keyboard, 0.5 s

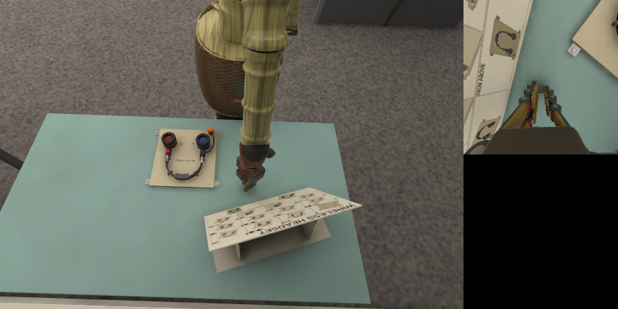R 75 855 324, 0 100 0, -60 0 80, 12. Base. Camera 887, 2 88 47, 100 -2 0

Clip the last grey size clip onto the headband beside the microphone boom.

> a4 r57 w3 q4 x12
